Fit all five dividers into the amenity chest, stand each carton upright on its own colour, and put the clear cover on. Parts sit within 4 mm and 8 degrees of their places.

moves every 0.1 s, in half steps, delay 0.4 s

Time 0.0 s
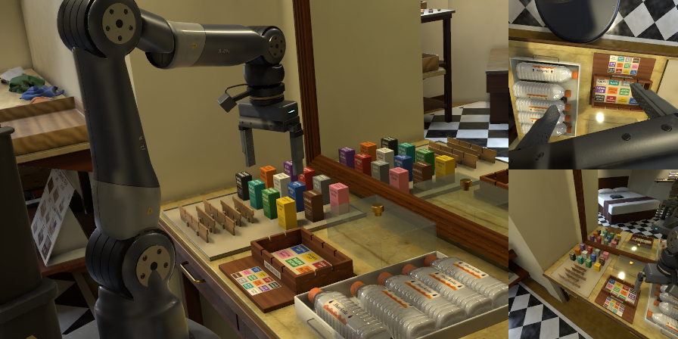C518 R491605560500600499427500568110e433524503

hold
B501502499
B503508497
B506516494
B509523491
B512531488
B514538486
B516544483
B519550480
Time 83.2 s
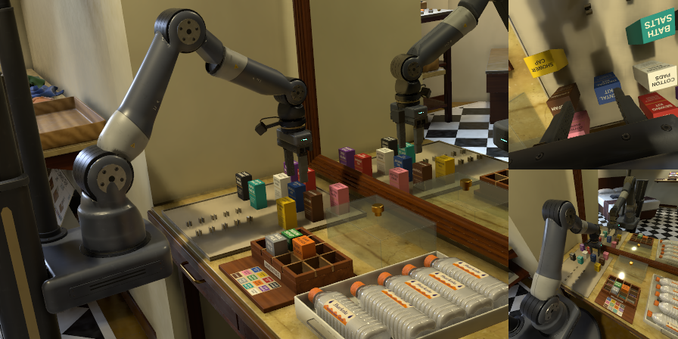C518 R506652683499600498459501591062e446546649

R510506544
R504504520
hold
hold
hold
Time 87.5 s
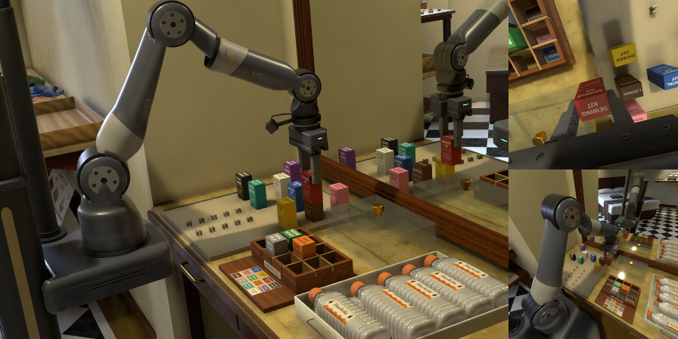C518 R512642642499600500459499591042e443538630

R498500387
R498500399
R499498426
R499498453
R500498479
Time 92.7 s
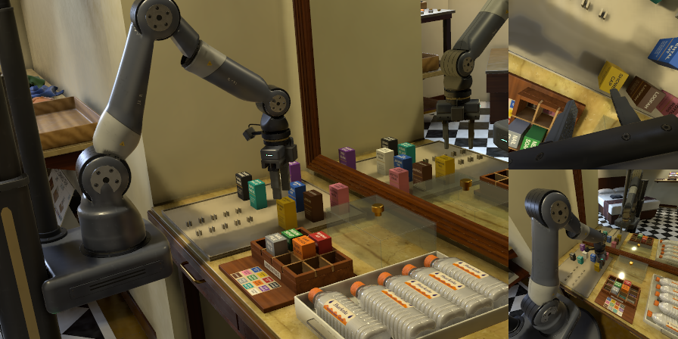C518 R493650652500600499543501590052e434534632

R465502608503542501500
R470506589502530499500
R479512559502518499500
R491516525501508502500
R499510507
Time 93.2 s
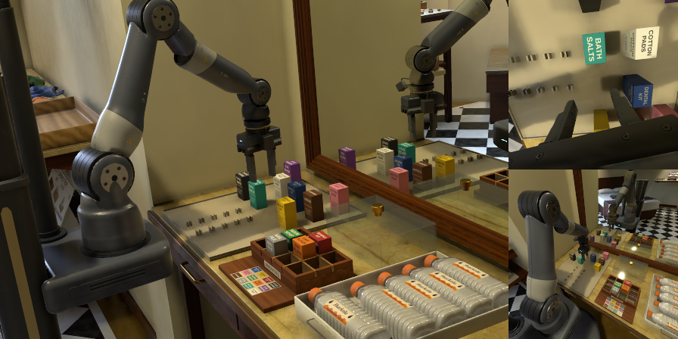C518 R482650684499600499584501555052e431536647

R500504500
hold
hold
hold
hold
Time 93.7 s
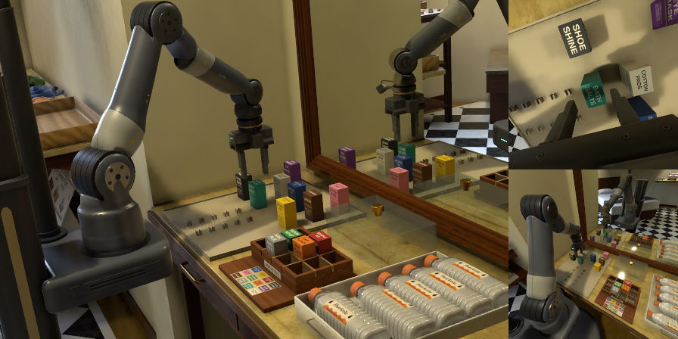C518 R478653698499600499591501541052e432540654

hold
R501498497
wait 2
R499498498
hold
R499508498
R501524497
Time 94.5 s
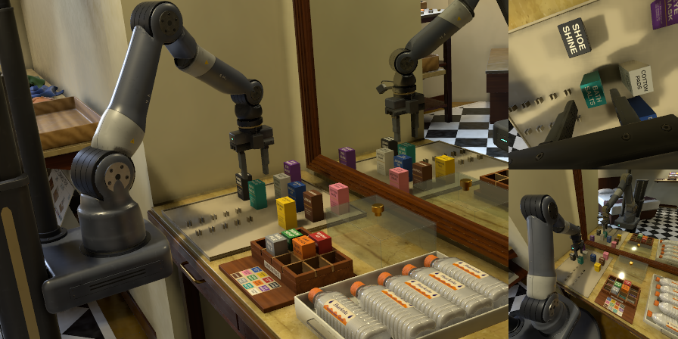C518 R478653698499600499591501541052e432540654

R501532497
R499534498
R499526498502500499475
R499512498
R499502498
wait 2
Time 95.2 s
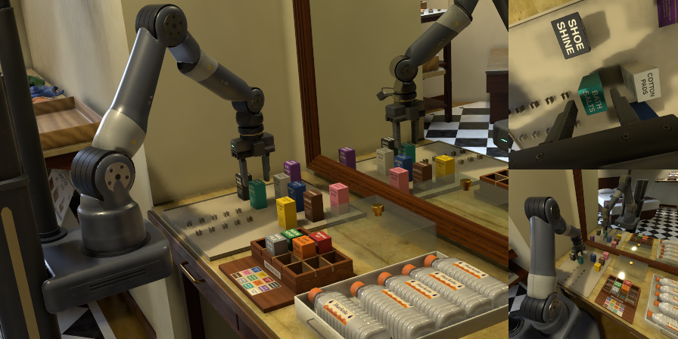C518 R478659698499600499591501541052e434542657

hold
R500492500
R502478499
R501452493
R502426483
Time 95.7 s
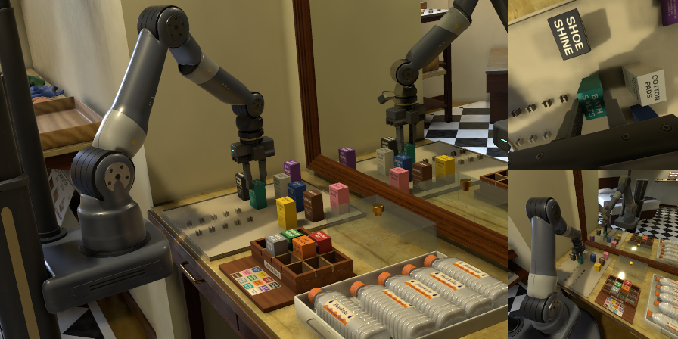C518 R478661698499600500591501541032e435543657

R505416459
R511422424
R515442397499500498500
R516466382
R515486376
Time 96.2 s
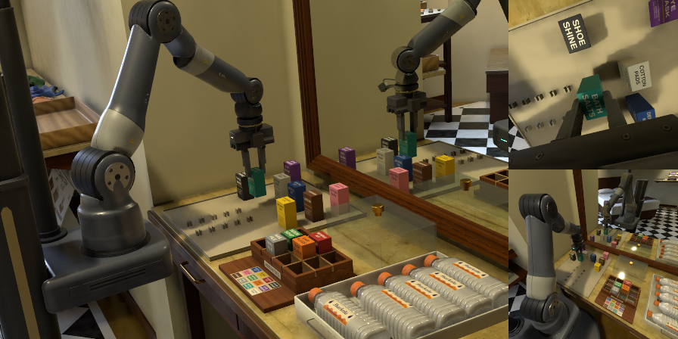C518 R479649695500600500591500541032e431538653

R516496373499500498500
R517500375
R517500375499500498500
R518500372501500497500
R519500374
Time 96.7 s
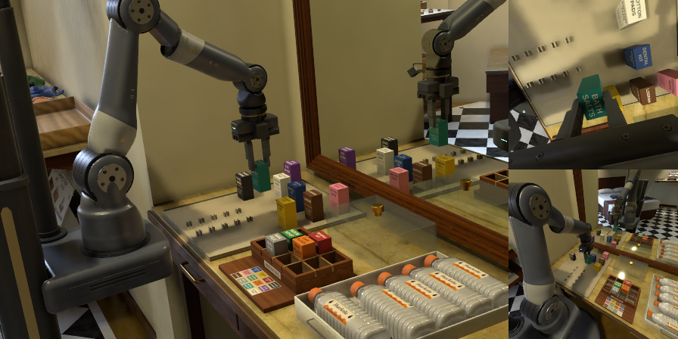C518 R482638666500600500591500541032e423530635

R518500372499500498500
R516500373499500498500
R518500372
R519502374499500498500
R518504377
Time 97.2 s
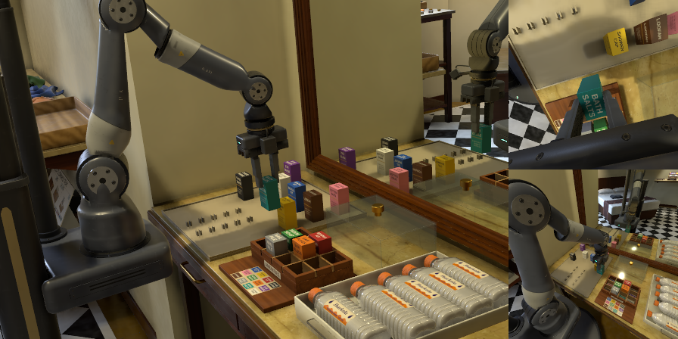C518 R486638633502600502591498541032e420527623

R517504380499500498500
R514506404
R510508433
R506506465
R502502487
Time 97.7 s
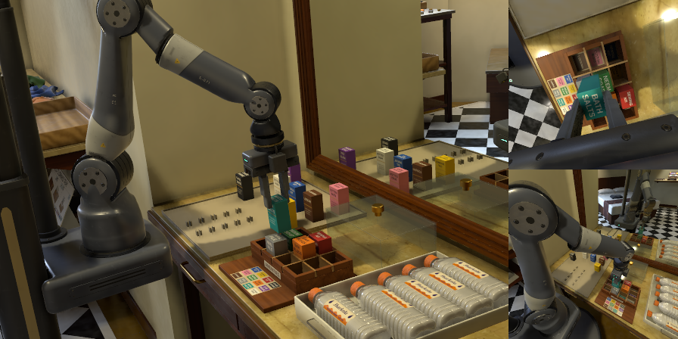C518 R490639599503600503591496541032e422528613

R501500497499500498500
hold
hold
hold
hold
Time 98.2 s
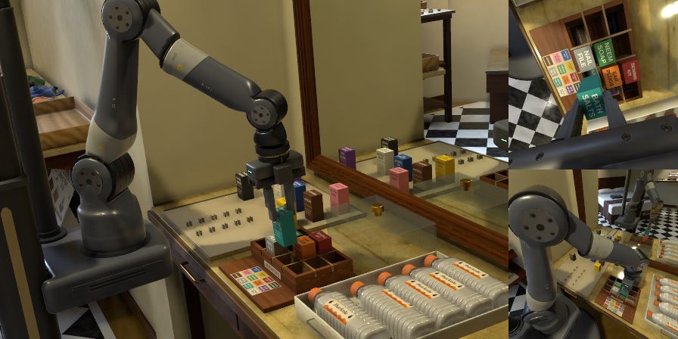C518 R492640587504600502591496541032e426530608

R499500503
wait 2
R500500500
hold
R500502500
R498516501
R498530501
R498538501
R498542501
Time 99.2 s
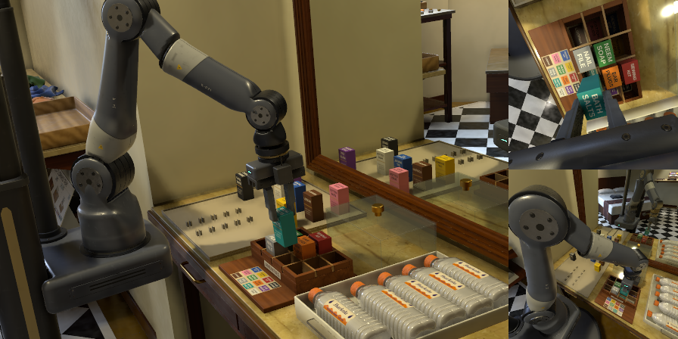C518 R492640587504600502591495541032e426530608

R498540501
R499536498
R499534498
R500532500
R498526501
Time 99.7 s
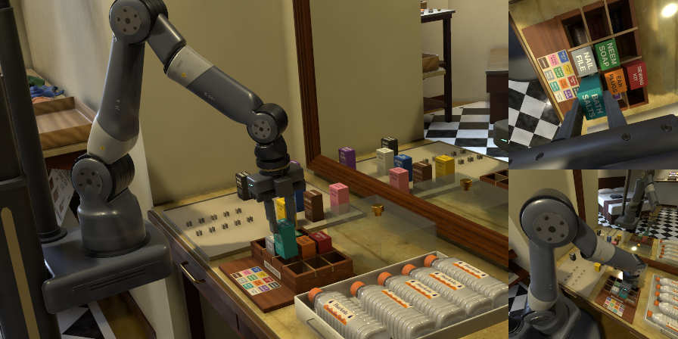C518 R492648587504600502591495541032e431532606

R500520500
R500514500
R501510502500500500510
R500504500500498500504
R500498500
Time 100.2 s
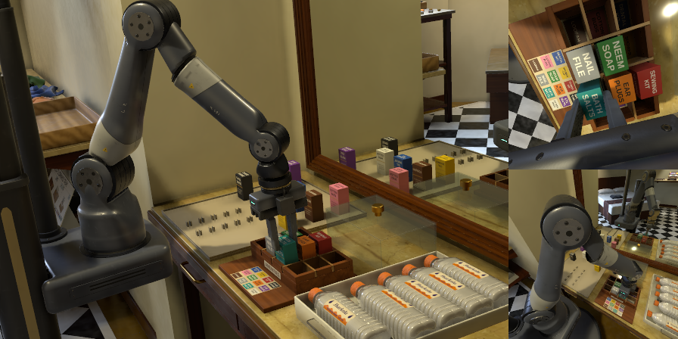C518 R491657587504600502591495541032e437535604

hold
hold
hold
hold
hold
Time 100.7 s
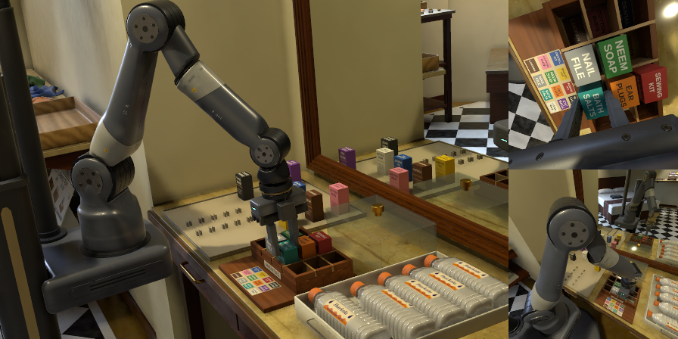C518 R492660587504600502591495542036e439536604

R500484500
R499470503
R500464521
R500466543
R502476576
R503490603499500503516
R504498614
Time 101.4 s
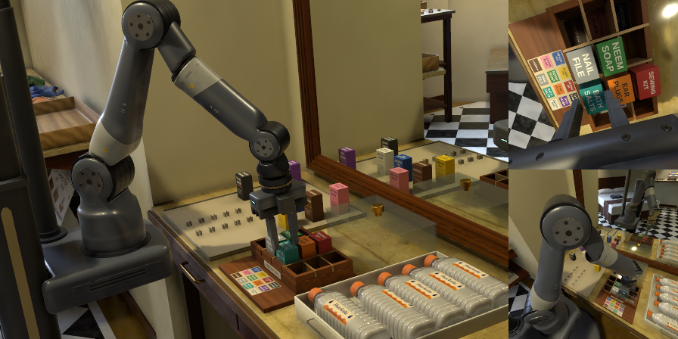C518 R492655588504600502591495541036e436535605

R504500618499502503500
R504498618499502503500
R504500618499500503500
R505500620
R506500617502500504500
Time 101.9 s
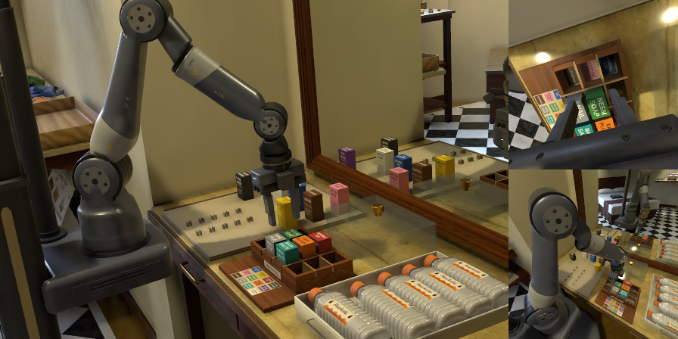C518 R493651612503600501591497541052e433532615

R506502613
R504506600501500502500
R502506572
R501506545
R501504520
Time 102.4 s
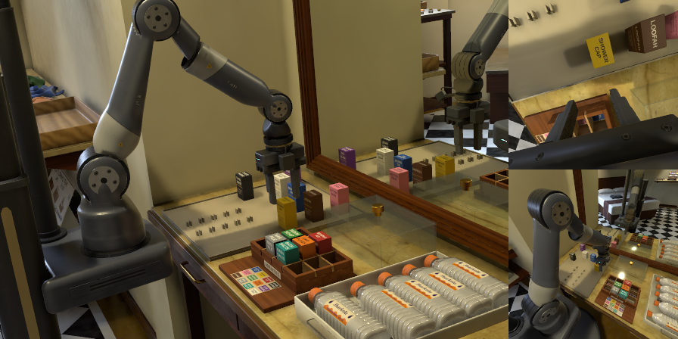C518 R495651644500600499591500541052e436534628

hold
hold
hold
hold
hold
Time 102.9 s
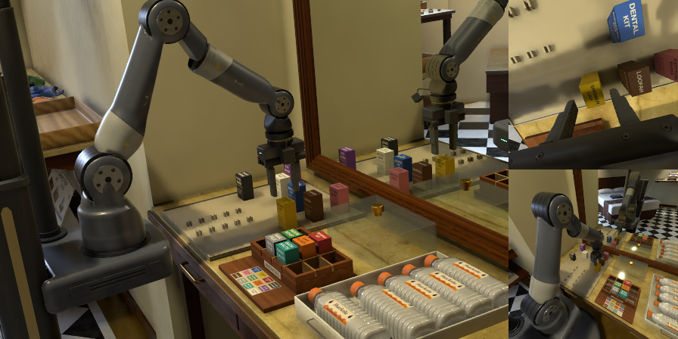C518 R496653658500600499591501541052e439537636

hold
R499498498
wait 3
R498516496
R498532496
R499536498
R500532500500500500476
R500520500
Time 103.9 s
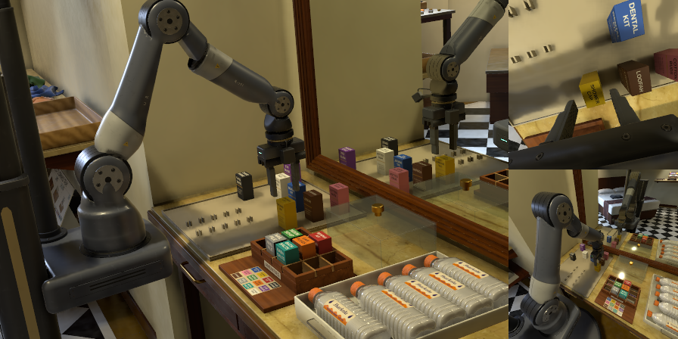C518 R496653658500600500591500541052e439537636

R497508499
hold
hold
hold
R499496498
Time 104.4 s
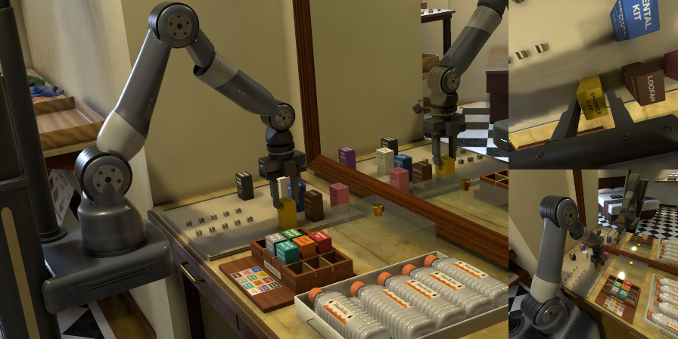C518 R496661658499600500591501541037e443540638

R499486498
R501472497
R502448492
R503428480
R510426451499500503500
R517436423
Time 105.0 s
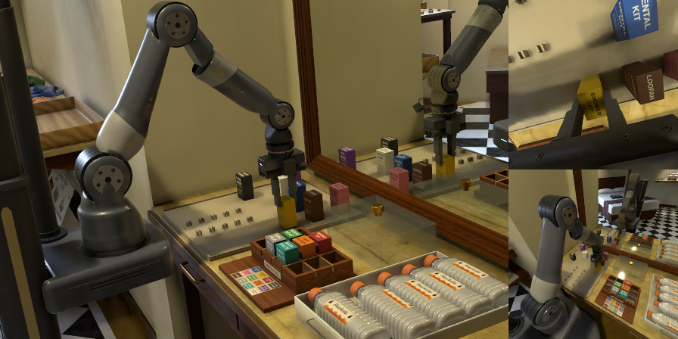C518 R496659658500600500591500541032e442539637

R520456403499500503500
R524474392497500504500
R525488386
R523496387497500504500
R522500393497500504500
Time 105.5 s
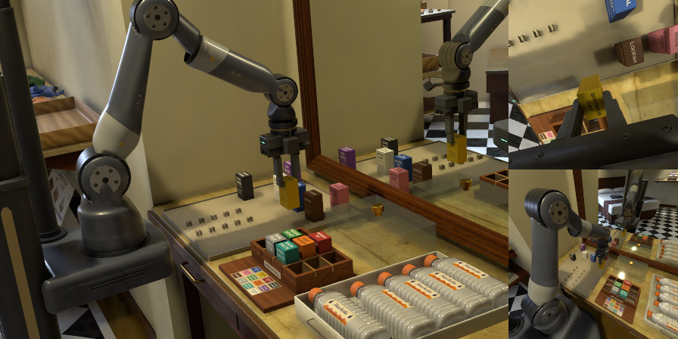C518 R499642645498600500591502541032e434534630

R521502404
R517500430
R509498457498500501500
R503500480
hold
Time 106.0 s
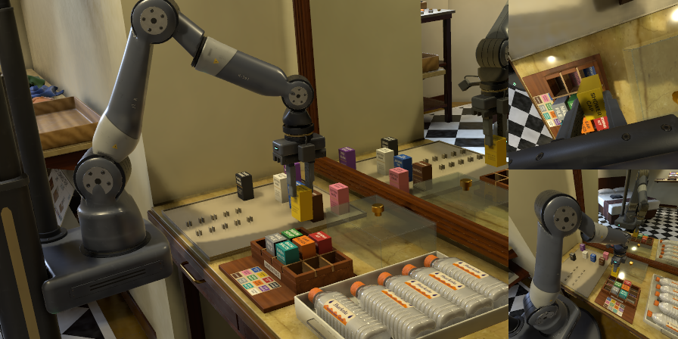C518 R505640616495600499591505541032e437534619

hold
R498498501
hold
hold
hold
R498498501
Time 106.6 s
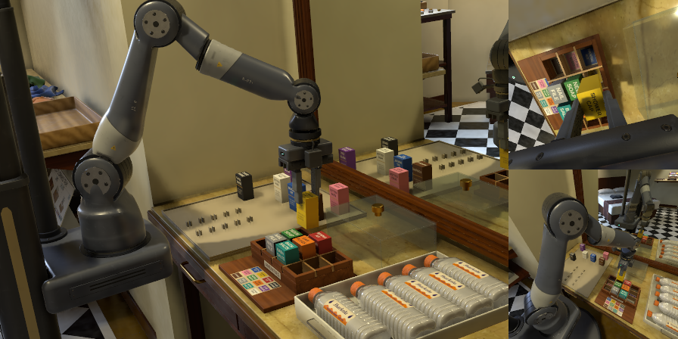C518 R506640608494600498591506541032e440535615

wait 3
R500516500
R502534499
R501542497
R499542498
R498540501499500498500
R498536501
R500534500
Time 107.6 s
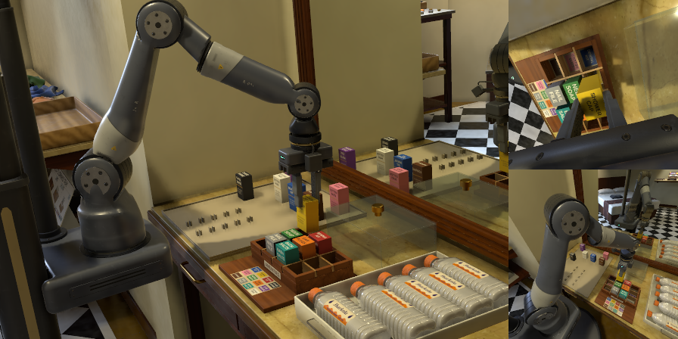C518 R507644608494600498591506541032e441536615

R499534498
R497528499
R497518499
R500514500
R500510500500500500510
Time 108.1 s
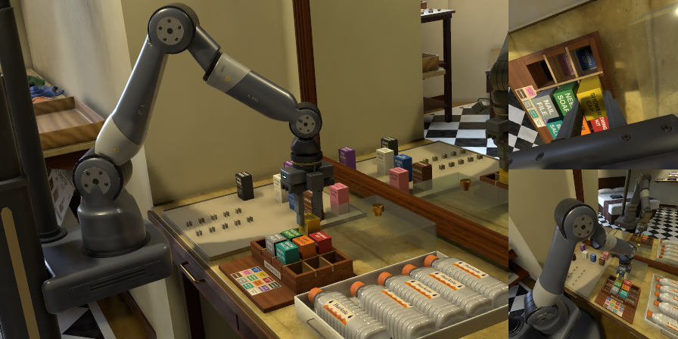C518 R507654608495600498591506541032e447540615

R498502501500500500504
hold
hold
R499498498
hold
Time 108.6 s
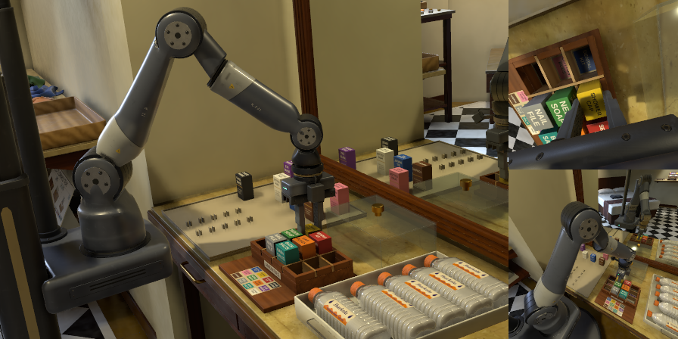C518 R506660608494600498591506541033e450542614

hold
hold
hold
R500484500
R499468503
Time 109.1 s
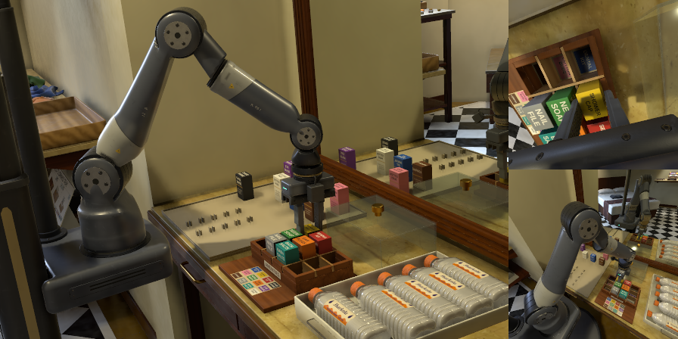C518 R506660607494600498591506541036e450542614

R496466518
R493472538
R490484569
R488494600502500499516
R485498615
R483498620501500497500
R483500620
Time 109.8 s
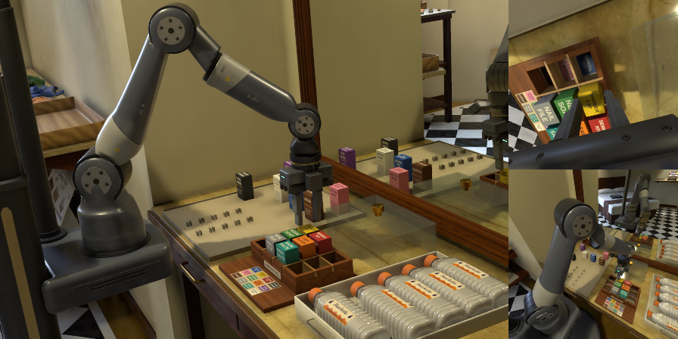C518 R506654611495600498591506541036e446539617

R484500622
R484500618504500498500
R485498619
R485498619
R485500619502500499500
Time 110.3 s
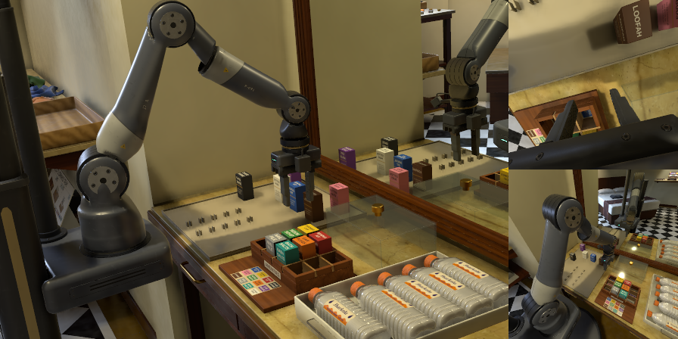C518 R503653642496600497591504541052e443538630

R485500619503500496500
R484500618
R484498613
R487498602
R489500576502498499500
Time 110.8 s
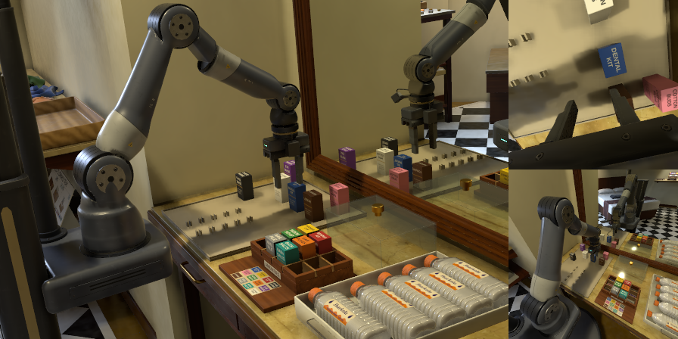C518 R499653675498600498591503541052e442542645

R494500544
R497498520502500499500
hold
hold
hold
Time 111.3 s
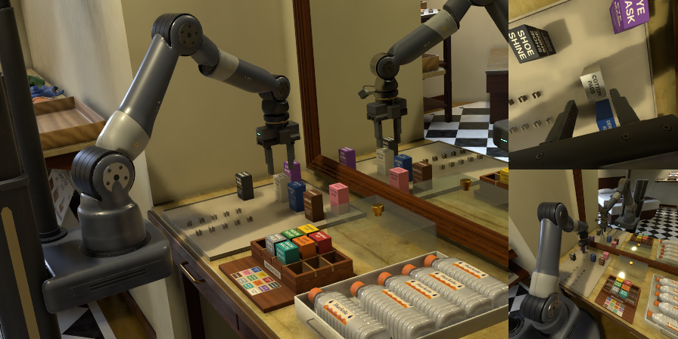C518 R496653704499600498591501541052e442548659

hold
hold
R500498496
hold
R501498497
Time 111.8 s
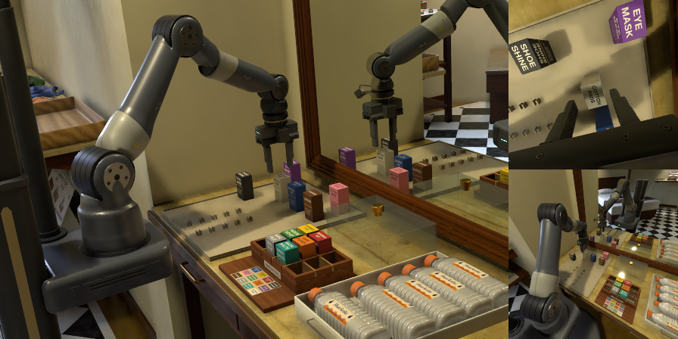C518 R496653706500600499591501541052e442549660

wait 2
R501506497
R501518497
R500532496
R499538498
R499532498
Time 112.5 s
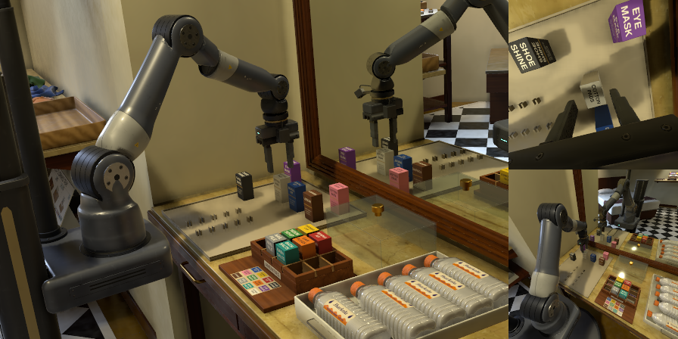C518 R496653706500600499591501541052e442549660

R499520498500500500476
R499510498
R499504498
R499500498
hold
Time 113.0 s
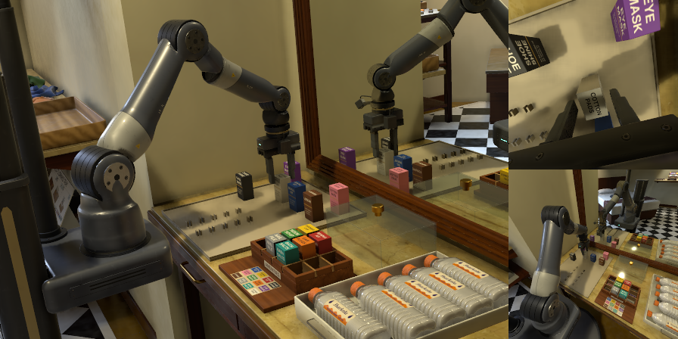C518 R496661706500600499591501541051e445552662

hold
R499496498
R499484498
R499468498
R499440498
R501416493
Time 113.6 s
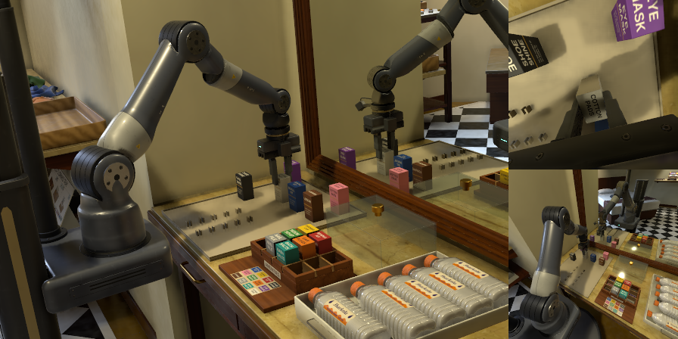C518 R496663706500600499591501541032e445553663

R501412468
R501428438
R503454408
R502478385
R503494378
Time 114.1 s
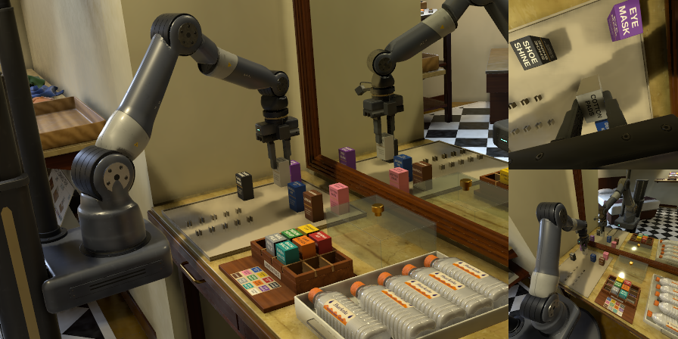C518 R496648705500600499591501541032e441548659

R503498376
R503500376
R502498374
R503498376
R503498376
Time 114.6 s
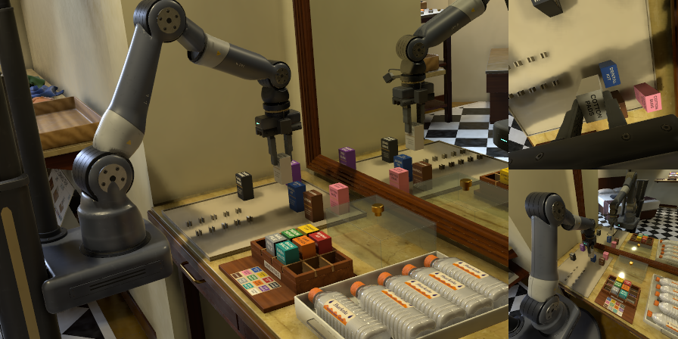C518 R497640677499600500591501541032e435537644

R503500376
R503500376
R503498376
R504498377
R503500376
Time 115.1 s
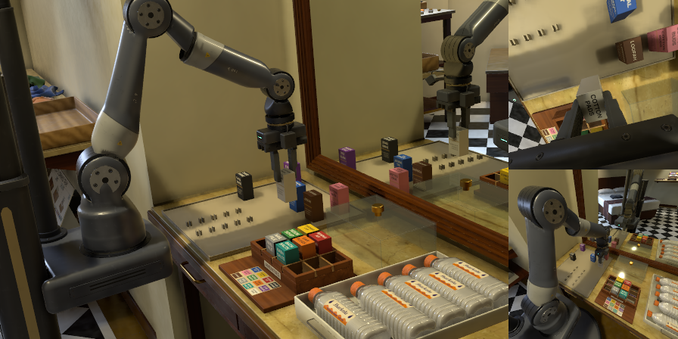C518 R497640643499600500591501541032e431532629

R505500375
R504500377
R503500376
R504502382
R503504392
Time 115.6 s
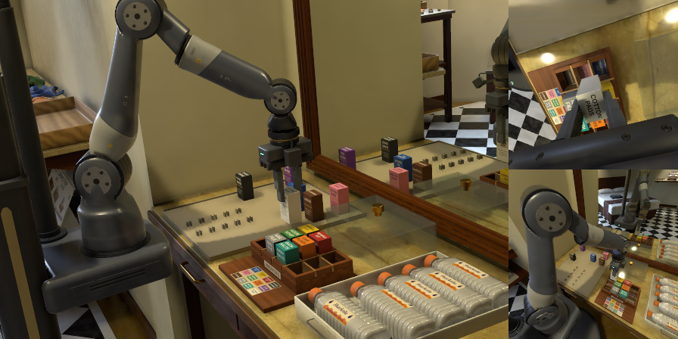C518 R497640610499600500591501541032e430531617

R502506424
R502506453
R503504480
R502500495
hold
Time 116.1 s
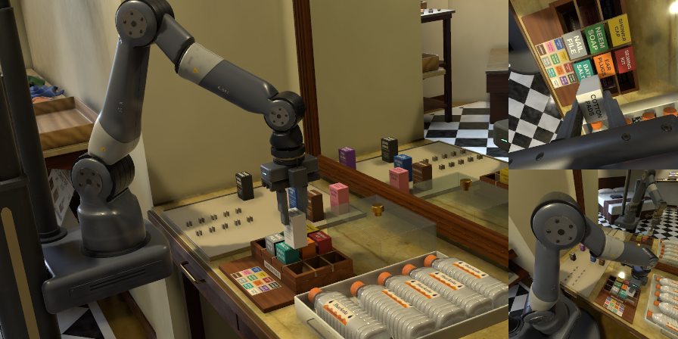C518 R498641579499600500591501541032e433533605

hold
hold
hold
R499500503
R500500504
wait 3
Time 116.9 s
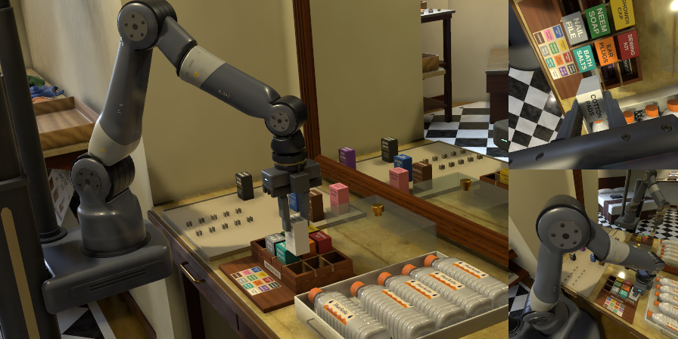C518 R498642575499600500591501541032e435534602

R499514498
R497532499
R497542499
R500542500
R500538500
R498536501
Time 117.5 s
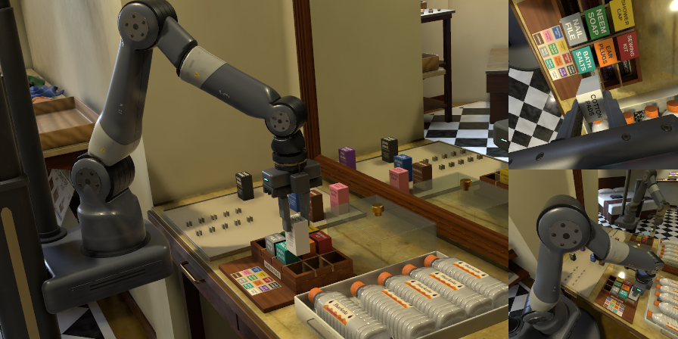C518 R498643575499600500591501541032e435535602

R498534501
R500532500
R500528500
R498522501
R498516501
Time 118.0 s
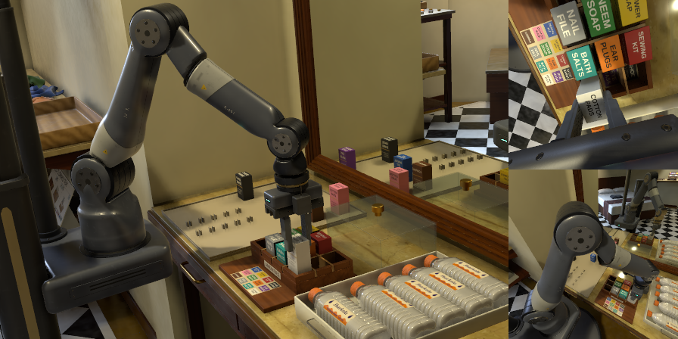C518 R498654575499600500591501541032e441538600

R498510501500500500510
hold
hold
hold
R500480500
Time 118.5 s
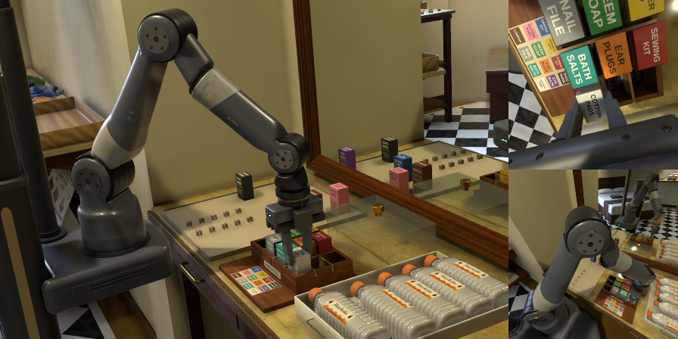C518 R498661575499600500591501541032e445541598

R499464503
R494456519
R489456542
R483470577
R476486608500500500510
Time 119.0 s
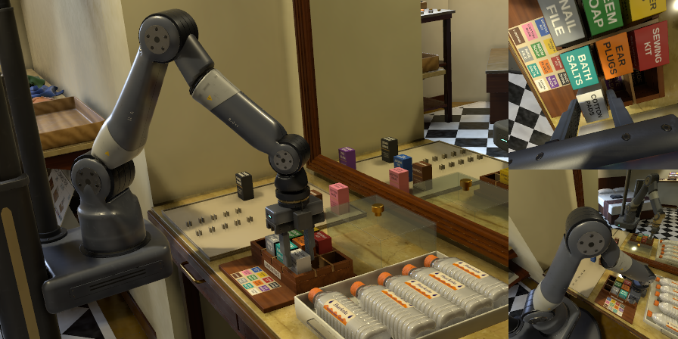C518 R498660575499600500591501541042e444541599

R473494623
R472498624
R472500624
R473500623
R473500623
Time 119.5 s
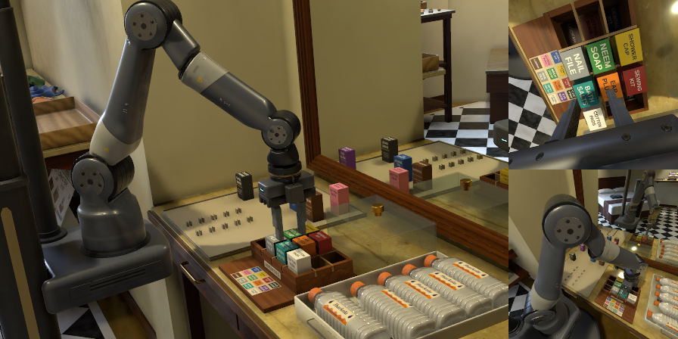C518 R495651591499600500591501541047e436534608

R473500623
R473500623
R472500624
R472500624
R473500626503502501500
